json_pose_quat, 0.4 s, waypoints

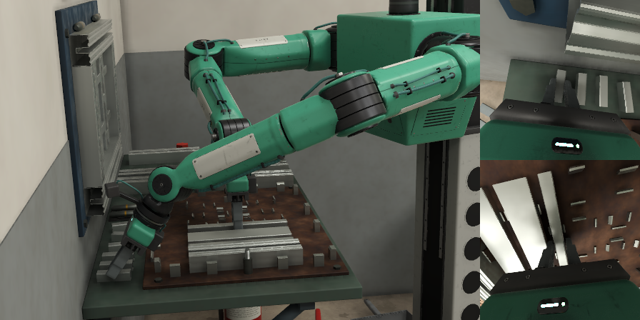R 537 53 17, 0 0 -100, -31 -95 0, 24. L 848 167 16, 54 -22 -81, -36 -93 1, 18. Base. Camera 1105 1434 563, -37 -89 -26, -92 40 -4
{"right": {"position": [0.537, 0.053, 0.017], "rotation": [0.000, 0.988, -0.157, -0.001], "gripper": 0.024}, "left": {"position": [0.848, 0.167, 0.016], "rotation": [0.060, 0.936, -0.173, 0.301], "gripper": 0.018}, "base": [0.000, 0.000, 0.000]}

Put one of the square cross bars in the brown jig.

{"right": {"position": [0.539, 0.045, 0.045], "rotation": [0.001, 0.988, -0.157, 0.004]}, "left": {"position": [0.846, 0.168, 0.019], "rotation": [0.060, 0.936, -0.173, 0.302], "gripper": 0.010}}
